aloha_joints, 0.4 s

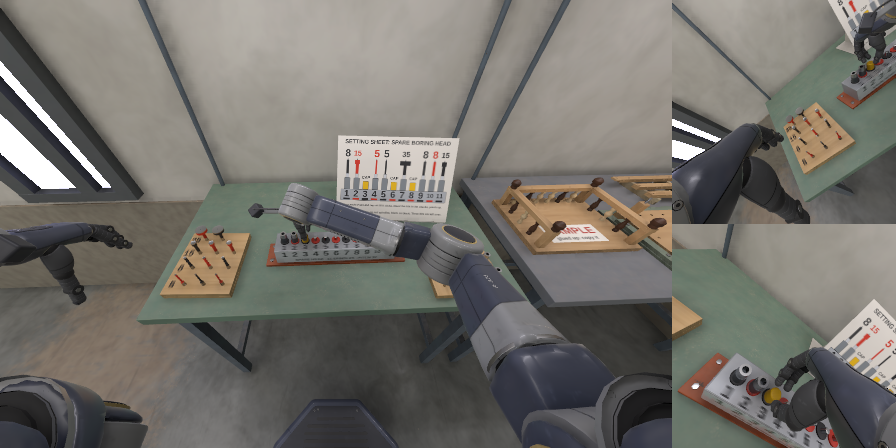R joints -4 72 -75 70 34 -82 67, 568 94 112, 0 0 -100, 100 4 0, 19, tips 15 28 124, 24 62 125, 5 63 124, -10 43 56, -22 42 51. L joints 92 62 -41 113 74 -106 -1, 350 439 254, 0 0 -100, -100 0 0, 96, tips 15 12 123, 21 -106 124, 4 -106 125, -13 -107 122, -28 -104 102. Torso joints 612. Base. Head 0 46. Camera 115 2 615, 70 0 -72, 0 -100 0
[1.612, 1.089, -0.712, 1.964, 1.292, -1.848, -0.011, 1.00, 0.015, 0.012, 0.123, 0.021, -0.106, 0.124, 0.004, -0.106, 0.125, -0.013, -0.107, 0.122, -0.028, -0.104, 0.102, -0.062, 1.256, -1.303, 1.214, 0.589, -1.434, 1.170, 0.20, 0.015, 0.028, 0.124, 0.024, 0.062, 0.125, 0.005, 0.063, 0.124, -0.010, 0.043, 0.056, -0.022, 0.042, 0.051, 0.612, 0.000, 0.000, 0.000, -0.003, 0.798]

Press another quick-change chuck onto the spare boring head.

[1.612, 1.088, -0.712, 1.965, 1.292, -1.848, -0.010, 1.00, 0.015, 0.012, 0.123, 0.021, -0.106, 0.124, 0.004, -0.106, 0.125, -0.013, -0.107, 0.122, -0.028, -0.104, 0.102, 0.160, 1.253, -1.285, 1.477, 0.628, -1.538, 1.123, 0.36, 0.015, 0.022, 0.124, 0.024, 0.072, 0.125, 0.006, 0.072, 0.125, -0.010, 0.041, 0.062, -0.021, 0.039, 0.056, 0.613, 0.000, 0.000, 0.000, -0.004, 0.799]
